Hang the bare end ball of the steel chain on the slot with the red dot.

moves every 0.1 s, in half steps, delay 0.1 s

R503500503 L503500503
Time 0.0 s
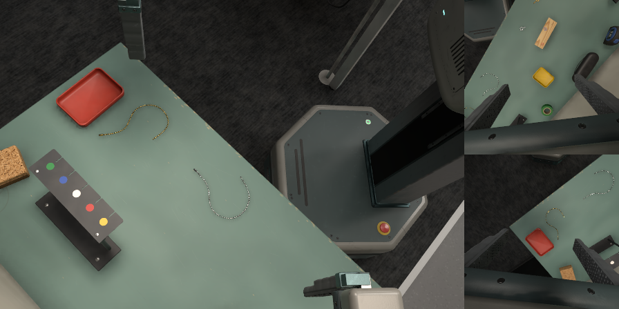C569 R478643360500600500502500400128e529599425 L539634239500600500502500400128e621569218

R510506496500502500500
R522512483500506500495e503490497
R540526467500520500500e503492497
R557536453500540500486
R567544444500568500500
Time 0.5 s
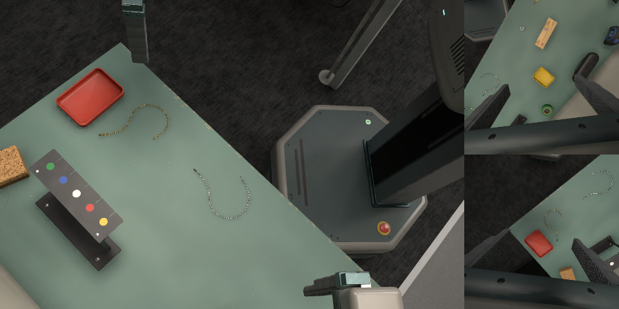C569 R480645358500600500499500400123e529598425 L539634239500600500502500400128e621569218

R572550439500594500486 L502500501
R568548442498610499500
R564546447498620499487
R560544452498622499500
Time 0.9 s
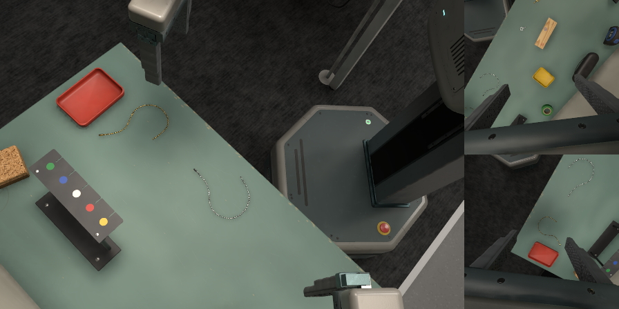C569 R491652349500600501457501410095e529600423 L539634239500600500502500400128e621569218

R556544455500624500487
R554544456500624500500
R553544457500624500486
R553544457497624501500
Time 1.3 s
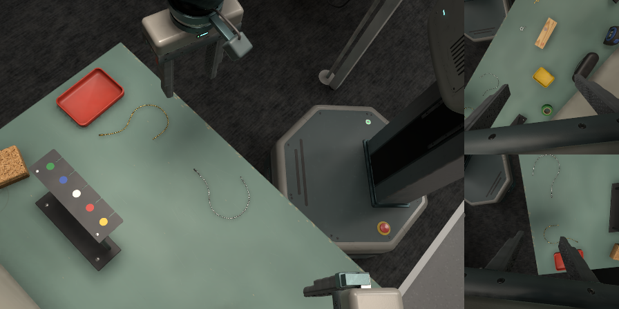C569 R500660340500600501407500464056e529602419 L539634239500600500502500400128e621569218

R553546457497624501487
R550546458497624501500
R550548458498624499487
R550548458498624499500e504502465
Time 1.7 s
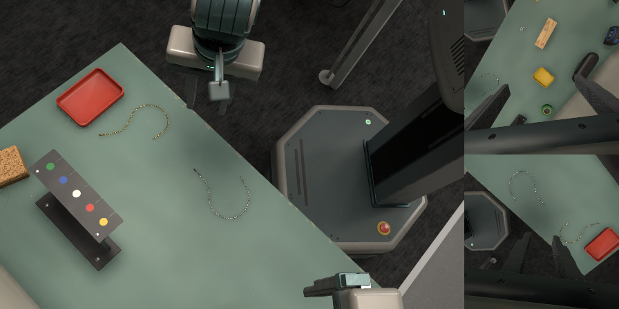C569 R508667333500600500405500531029e529603415 L539634239500600500502500400128e621569218

R550550460500624500491
R546550463500626500500
R545550465500626500496
R543552466498624499500
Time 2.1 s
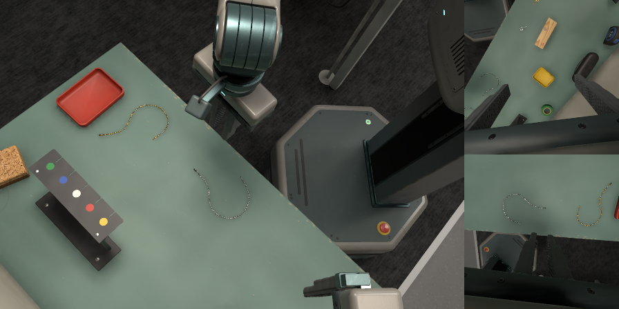C569 R516675326500600500446500584016e530604409 L539634239500600500502500400128e621569218

R540552467498624499500
R538554468500624500500
R537554470500624500500
R539558471500624500500
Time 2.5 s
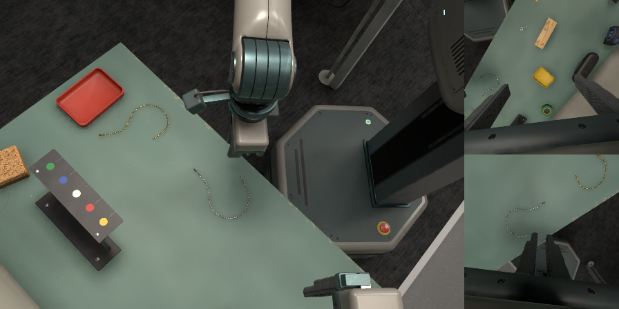C569 R521682321500600500503500600016e530605406 L538634239500600500502500400128e621569218

R537564470499624502500
R536574472499614502500
R533582473500600500500
R528582479498572499500
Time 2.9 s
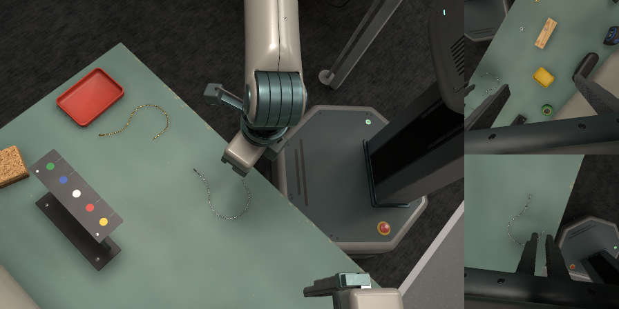C569 R527692316500600500564500576016e531608400 L539634239500600500502500400128e621569218

R520574484500544500500
R514558493499522502500
R508542497
R504526500
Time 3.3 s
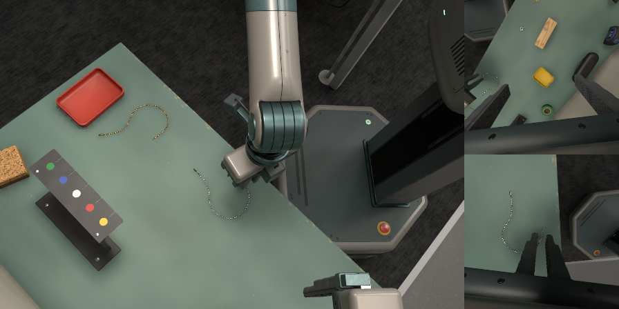C569 R530704313500600500585500552016e532614395 L538634239500600500502500400128e621569218

hold
hold
hold
hold
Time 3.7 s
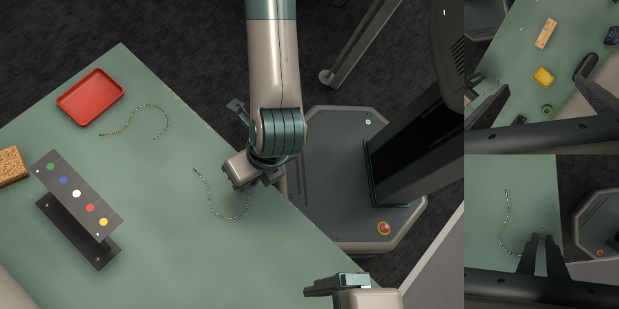C569 R531707313500600500586500551016e532616394 L539634239500600500502500400128e621569218

hold
hold
R503502503
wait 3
R501500503
R500502504
R498504506
R498506506
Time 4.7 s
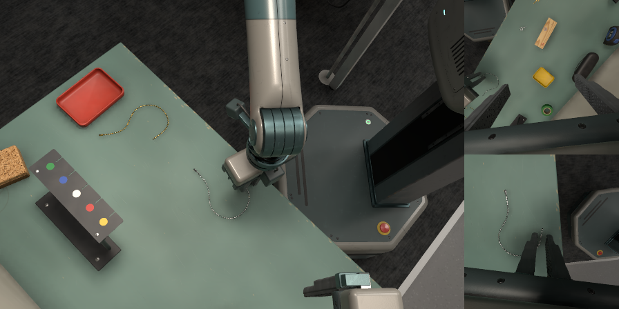C569 R531707313500600500586500551016e532616395 L539634239500600500502500400128e621569218

R498506506
R498508506
R500508504
R501508503
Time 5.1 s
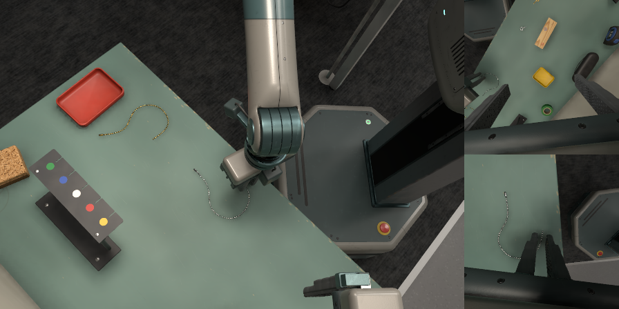C569 R530709314500600500586500551016e532617395 L539634239500600500502500400128e621569218

R502506501
R502506501
R502506501
R501506503
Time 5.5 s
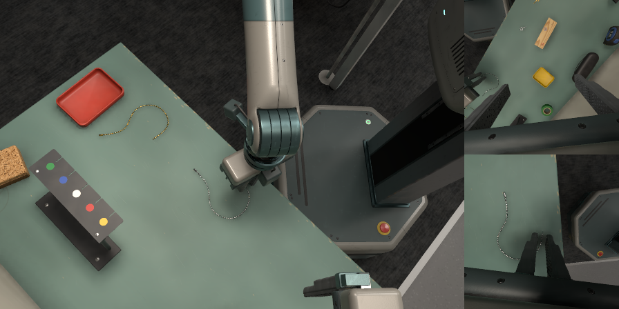C569 R530709314500600500586500551016e532617395 L539634239500600500502500400128e621569218

R501506503
R501506503
R501500503
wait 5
R502500501500500500484
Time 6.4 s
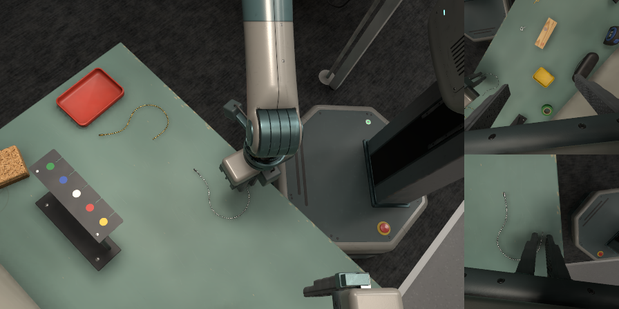C569 R530710314500600500586500551016e532617395 L538634239500600500502500400128e621569218

hold
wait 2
R503502503
hold
hold
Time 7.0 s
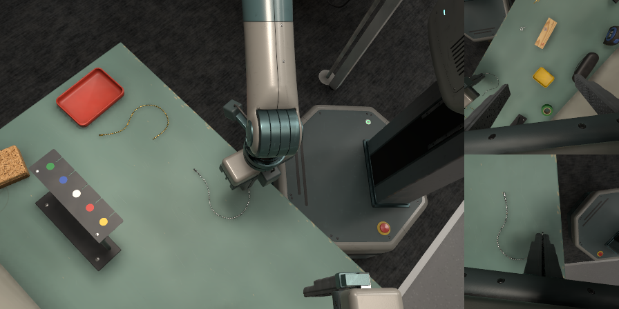C569 R530710314500600500586500551002e532617395 L539634239500600500502500400128e621569218

R499484502
R496464500500496500500
R487440499500482500500
R481430498500464500500
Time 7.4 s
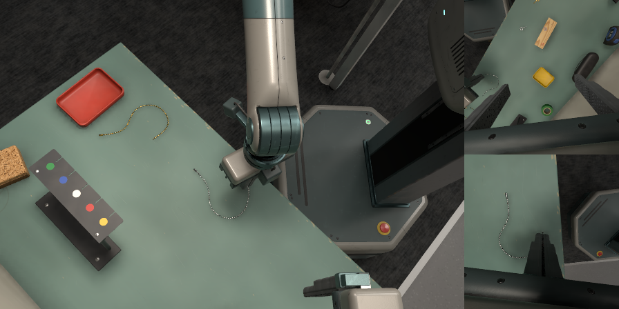C569 R529707314500600500586500552002e532616395 L538634239500600500502500400128e621569218

R474430500500446500500
R468436499500434500500
R465444500500426500500
R461450499500424500500
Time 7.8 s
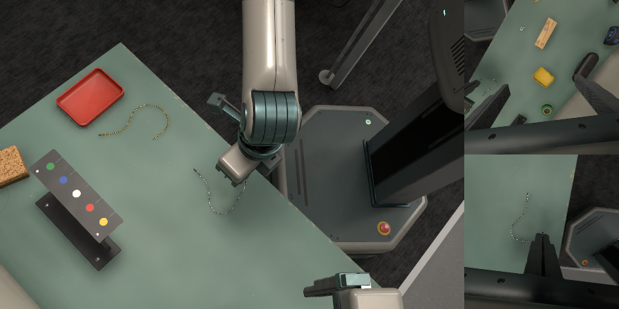C569 R525696313500600500567500574002e532611396 L539634239500600500502500400128e621569218

R460456498500422500500
R455458498500422500500
R453460497500422500500
R449460498500422500500
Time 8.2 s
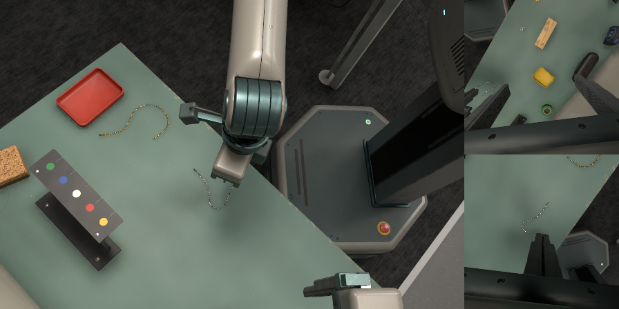C569 R518688313500600500531500595002e532609396 L539634239500600500502500400128e621569218

R447462497499422502500
R442466497499422502500
R441468496499422502500
R439470496498422504500
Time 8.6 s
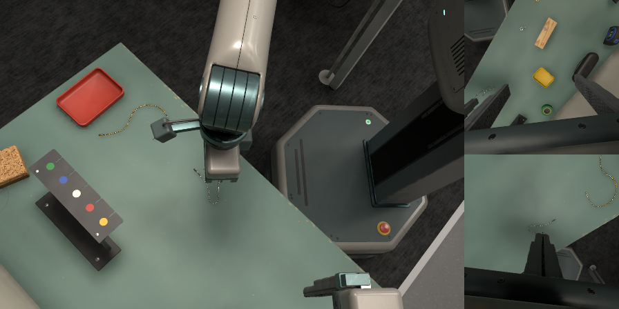C569 R509682312500600500488500599002e533609394 L539634239500600500502500400128e621569218

R440474494494424513500
R440476492488428523500
R444480493479434534500
R446484494472440540500
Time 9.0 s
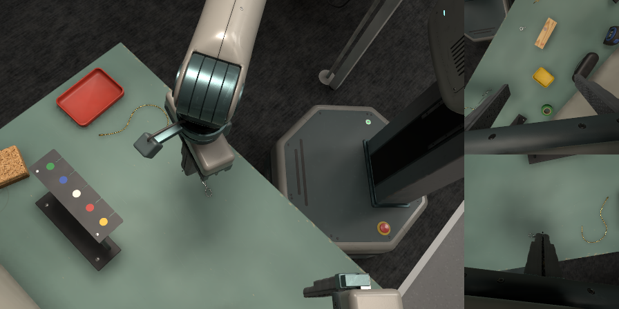C569 R499678311494600496449500586002e533608393 L538634239500600500502500400128e621569218

R449488493463448545500
R450492490456456547500
R452492486449464548500
R452492484445470546500
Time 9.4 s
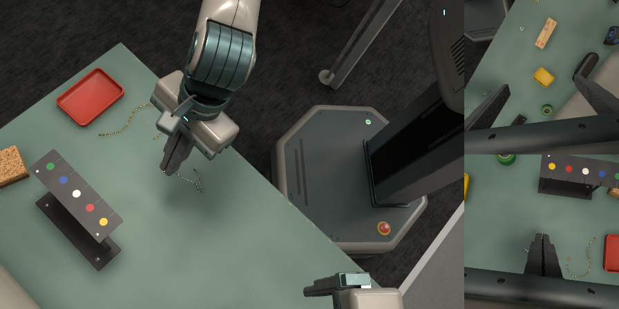C569 R490676309474593473427500569002e529608407 L538634239500600500502500400128e621569218

R453492482441478547500
R453494482439484546500
R456494481437490547500
R458496480437494547500
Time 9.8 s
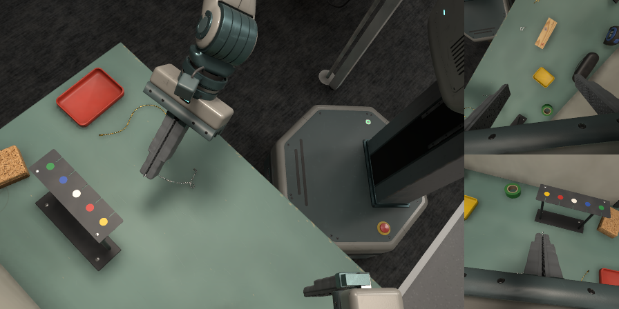C569 R482675306458571443419500559002e526617426 L539634239500600500502500400128e621569218

R465496481438498543500
R468498482444500539500
R474498485451500533500e552710516
R477500488460500528500e574724490
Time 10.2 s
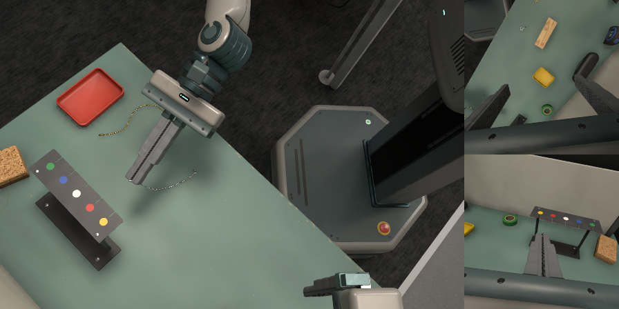C569 R477674302447539424418500557002e528642436 L538634239500600500502500400128e621569218

R479504493466502524500e591724469
R477506497469504522500e598700453
R477508499472504519500e594664442
R476508496472504519500e584628440
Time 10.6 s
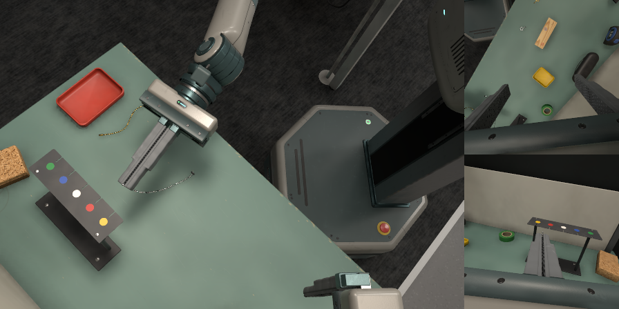C569 R473674300444515418417500556002e543681432 L539634239500600500502500400128e621569218

R479510493476504516500e567590444
R482510490482504512500e546558452
R488508493488502508500e531534463
R493504495e518520473
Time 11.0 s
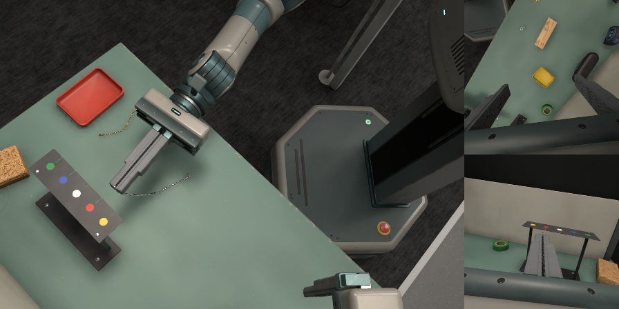C569 R470675299442502418418500558002e551691426 L538634239500600500502500400128e621569218

R496502498e509510484
Re502502490
hold
hold
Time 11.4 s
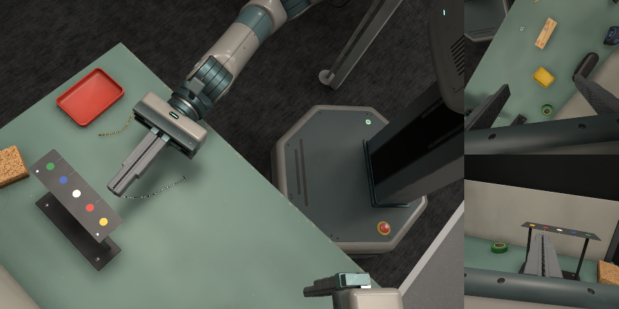C569 R469675298442500418418500558002e553694423 L539634239500600500502500400128e621569218

hold
hold
hold
hold
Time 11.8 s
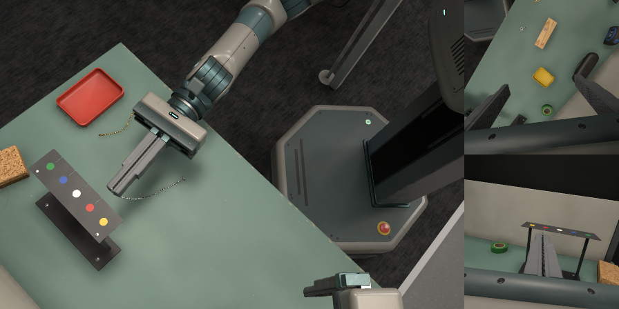C569 R469675298442500418418500558002e553694423 L539634239500600500502500400128e621569218

hold
R501500503
hold
hold
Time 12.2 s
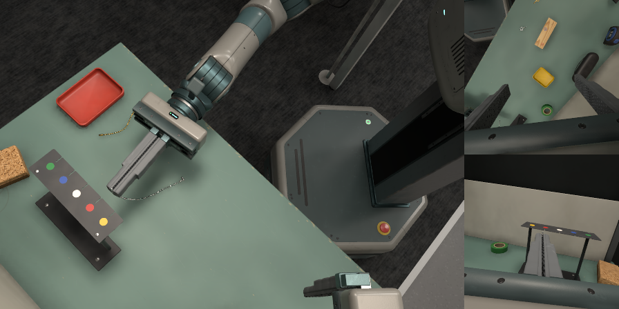C569 R469675298442500418418500558002e553694423 L539634239500600500502500400128e621569218

R498500499
R495500496
R492500492
R492502492
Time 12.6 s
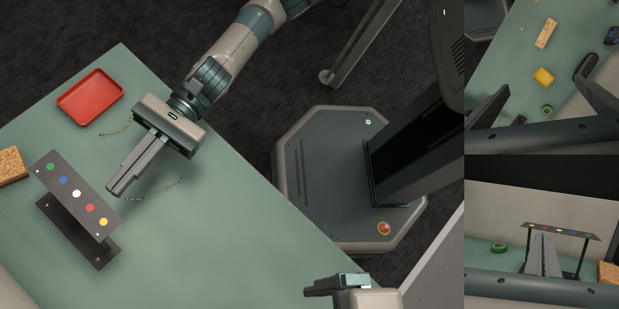C569 R469675297442500418418500558002e553694423 L539634239500600500502500400128e621569218

R492500492e500498480
R492500492
R492500492
R494500493
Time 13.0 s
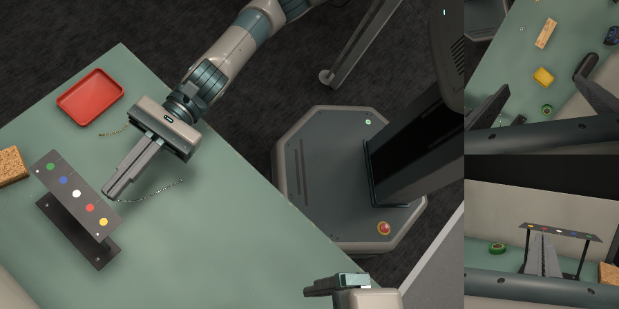C569 R467676296442500418418500558002e553693420 L539634239500600500502500400128e621569218

R496500494e502500481
R495500496e503502482
R496502494
R495500496
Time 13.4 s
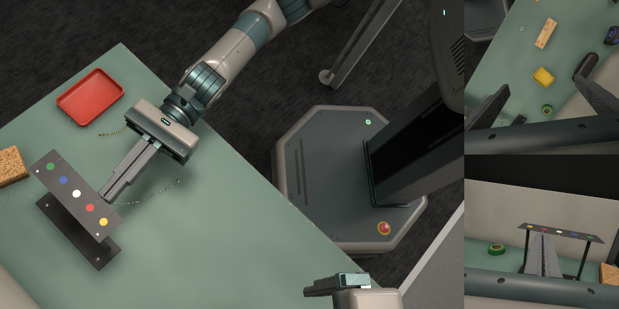C569 R466676295442500418418500558002e553693418 L539634239500600500502500400128e621569218

R496500494e501498483
R496498494e502498481
R494500493e502498479
R494500493
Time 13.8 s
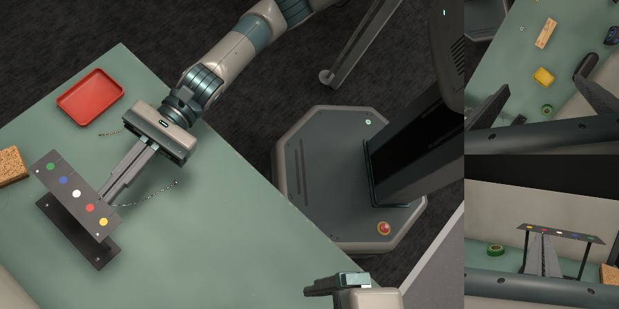C569 R465676294442500418418500558002e554693416 L539634239500600500502500400128e621569218

R501500503e496496500
hold
hold
hold
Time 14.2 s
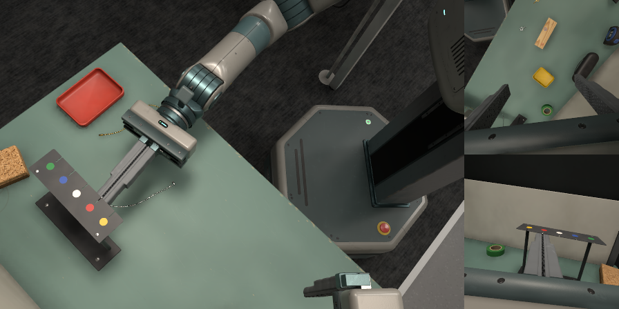C569 R465675294442500418418500558002e554694416 L539634239500600500502500400128e621569218

hold
R504500502
hold
hold
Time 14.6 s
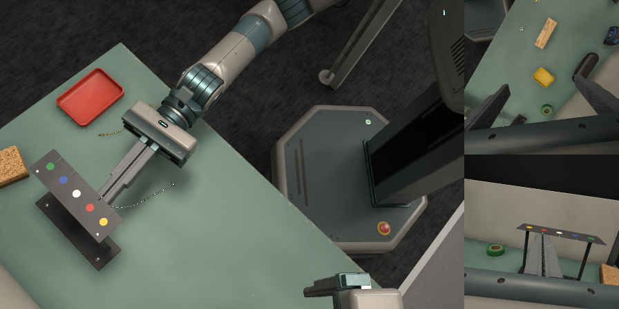C569 R465676294442500418418500558002e554694416 L539634239500600500502500400128e621569218

R512500512
R522502525e523526508
R540508543501500498500e546550515
R558516557504498495500e551556533
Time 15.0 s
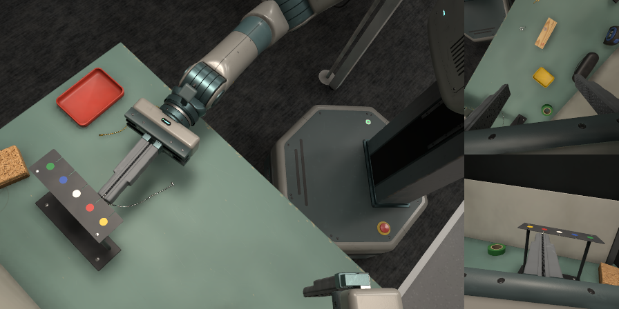C569 R467676295442500418418500558002e555695416 L538634239500600500502500400128e621569218

R569524567518488488500e517524572
R575530569533476479500e470474607
R568532564549466473500e420418620
R562534555556458472500
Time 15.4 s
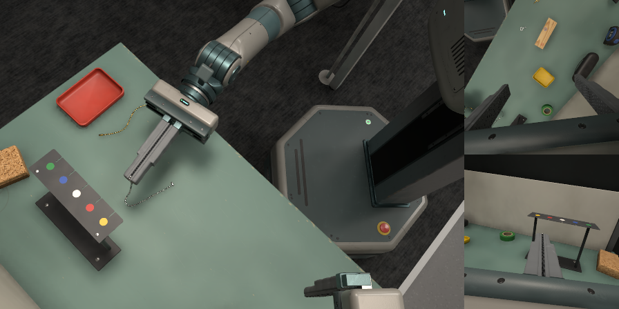C569 R477679305448513416415500553002e560701425 L539634239500600500502500400128e621569218

R554532547562456472500
R550530541563454475500
R546528539564452477500e406346521
R543530536564452482500e419352491
